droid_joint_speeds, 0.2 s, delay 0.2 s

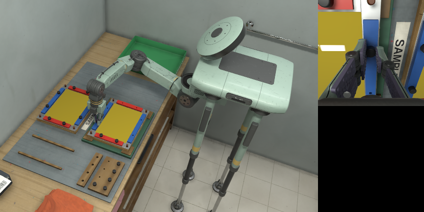R joints 15 102 -81 96 103 -98 -6, 650 294 82, 0 0 -100, 100 0 0, 15. Torso joints 572. Base. Camera 57 1330 1457, 17 -67 -72, -94 -34 10

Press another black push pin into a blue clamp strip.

[0.01, 0.00, 0.01, 0.01, -0.01, 0.01, 0.01, 0.76, 0.001, 0.000, 0.000, 0.00]
